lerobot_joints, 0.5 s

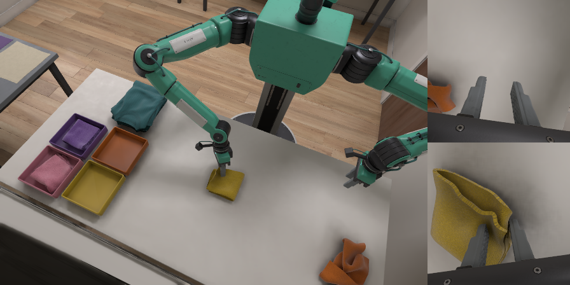R joints 92 34 -123 116 -128 48 -28, 532 -94 21, 34 24 -91, -73 -55 -41, 28. L joints 87 80 -86 127 91 -84 -48, 445 362 193, 9 -10 -99, -99 8 -9, 34. Torso joints 611. Base. Camera 977 18 1049, -47 -17 -86, -40 91 4
{"right_j1.pos": 92.3, "right_j2.pos": 34.4, "right_j3.pos": -122.6, "right_j4.pos": 116.0, "right_j5.pos": -128.1, "right_j6.pos": 47.7, "right_j7.pos": -27.6, "right_grip.pos": 26, "left_j1.pos": 87.5, "left_j2.pos": 80.0, "left_j3.pos": -85.6, "left_j4.pos": 127.3, "left_j5.pos": 90.9, "left_j6.pos": -84.3, "left_j7.pos": -47.6, "left_grip.pos": 31, "t1.pos": 610.8, "forward.pos": 0.0, "left.pos": 0.0, "turn_left.pos": 0.0}

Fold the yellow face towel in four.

{"right_j1.pos": 91.6, "right_j2.pos": 34.4, "right_j3.pos": -122.3, "right_j4.pos": 115.9, "right_j5.pos": -129.4, "right_j6.pos": 47.6, "right_j7.pos": -26.7, "right_grip.pos": 17, "left_j1.pos": 87.6, "left_j2.pos": 80.0, "left_j3.pos": -85.5, "left_j4.pos": 127.4, "left_j5.pos": 91.0, "left_j6.pos": -84.4, "left_j7.pos": -47.5, "left_grip.pos": 31, "t1.pos": 610.7, "forward.pos": -0.1, "left.pos": 0.1, "turn_left.pos": 0.0}
